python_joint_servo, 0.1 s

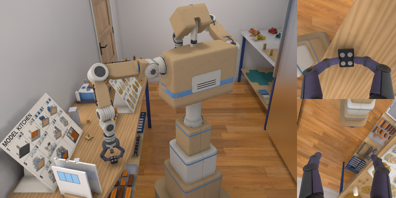R joints 116 10 -101 89 -84 25 79, 391 -119 268, 0 0 -100, 0 100 0, 126, tips 0 -74 146, 0 74 147. L joints 1 104 -125 104 33 1 -17, -107 591 29, 0 0 -100, 15 99 0, 31, tips 0 24 130, 0 -24 130. Torso joints 622. Base. Camera -1125 765 959, 81 -33 -49, -41 -91 -7
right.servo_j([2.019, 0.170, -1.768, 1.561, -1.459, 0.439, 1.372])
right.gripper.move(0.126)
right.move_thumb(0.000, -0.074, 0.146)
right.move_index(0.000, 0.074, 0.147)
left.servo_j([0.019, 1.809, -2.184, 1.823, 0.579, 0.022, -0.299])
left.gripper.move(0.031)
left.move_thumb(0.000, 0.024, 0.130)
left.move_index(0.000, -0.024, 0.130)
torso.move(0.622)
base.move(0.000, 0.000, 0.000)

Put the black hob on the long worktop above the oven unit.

left.servo_j([-0.016, 1.931, -2.149, 1.866, 0.560, 0.107, -0.330])
left.gripper.move(0.017)
left.move_thumb(0.000, 0.017, 0.127)
left.move_index(0.000, -0.014, 0.126)
